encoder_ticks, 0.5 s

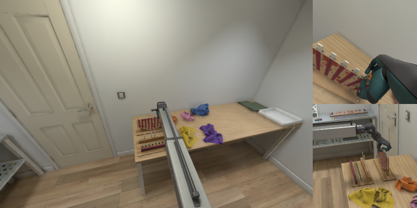R joints 6 91 286 0 -57 -1, 911 -77 992, -6 0 -100, 99 -9 -6, 4, tips 17 29 105, 18 64 105, 7 34 77, -8 28 70, -17 31 62. Torso joints 690. Base. Camera 42 150 1694, 83 -20 -51, -23 -97 0
2119,3079,286,2053,1397,2036,4,17,29,105,18,64,105,7,34,77,-8,28,70,-17,31,62,690,0,0,2048

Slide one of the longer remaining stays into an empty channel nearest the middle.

2131,3115,265,2061,1362,2023,3,17,32,104,18,64,104,7,35,86,-8,32,78,-18,33,70,690,0,0,2048
